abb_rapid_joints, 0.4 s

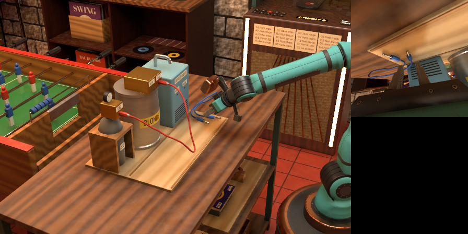R joints -36 -14 123 -44 44 68, 570 237 72, 70 -9 -71, 12 99 0, 32. Camera -278 1702 1029, 49 -71 -50, -83 -56 -2
MoveAbsJ [-36.0,-13.8,122.8,-43.9,44.1,68.0], vmax, fine, tool0;
g_MoveTo 31.6;

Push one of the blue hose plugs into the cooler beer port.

MoveAbsJ [-33.2,-10.6,123.3,-46.0,39.1,69.0], vmax, fine, tool0;
g_MoveTo 28.6;
